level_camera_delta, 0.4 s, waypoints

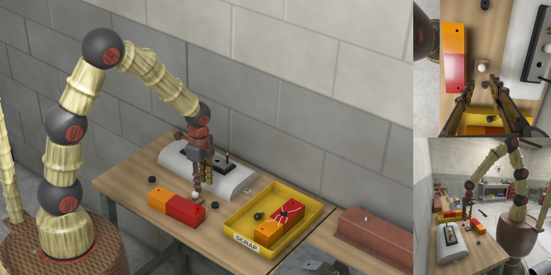R -17 1359 1678, 5 100 4, 50 -6 86, 38. Camera 1460, 0 57 82, 100 0 0

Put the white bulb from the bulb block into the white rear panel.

R475515510495520506500
